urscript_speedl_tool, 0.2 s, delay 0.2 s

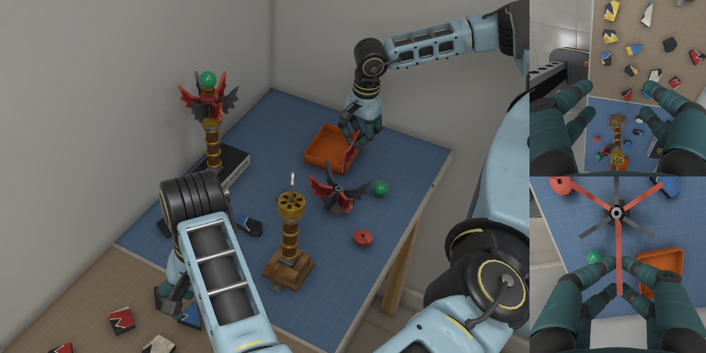R 223 927 1118, -1 100 0, -78 -1 63, 0, tips 19 -7 131, 19 9 131, -19 7 130, -19 -5 130. L -85 736 505, 0 100 0, -93 0 36, 56, tips 18 36 131, 19 -36 131, -19 -36 131, -19 36 131. Base. Camera 1107, 0 68 73, 100 0 0

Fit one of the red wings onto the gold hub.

speedl(in_tool([0.144, 0.000, -0.186, 0.01, -0.02, -0.31]), a=5) # right
rq_move(255) # right
set_thumb([0.000, 0.000, 0.000]) # right
set_index([0.000, 0.000, 0.000]) # right
set_middle([0.000, 0.000, 0.000]) # right
set_ring([0.000, 0.000, 0.000]) # right
speedl(in_tool([0.000, 0.000, 0.000, 0.00, 0.00, 0.00]), a=5) # left
rq_move(127) # left
set_thumb([0.000, 0.000, 0.000]) # left
set_index([0.000, 0.000, 0.000]) # left
set_middle([0.000, 0.000, 0.000]) # left
set_ring([0.000, 0.000, 0.000]) # left
set_base([0.000, 0.000, 0.00])
